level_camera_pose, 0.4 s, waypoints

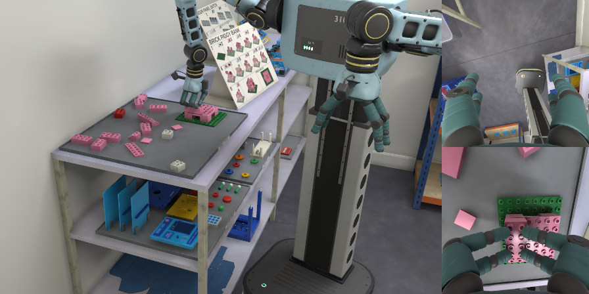R -89 673 1637, -5 99 9, 39 -7 92, 14, tips 19 -14 108, 19 16 109, -19 15 108, -19 -13 107. L 267 400 859, 0 100 0, -81 0 58, 112, tips 19 66 131, 19 -66 131, -19 -66 131, -19 66 131. Base. Camera 728, 1 45 89, 100 -2 0
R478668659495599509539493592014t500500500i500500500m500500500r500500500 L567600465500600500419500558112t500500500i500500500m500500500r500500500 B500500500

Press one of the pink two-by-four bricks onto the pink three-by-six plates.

R478670659498600508539493592000t500507496i500487491m500488492r500510494 L566600465
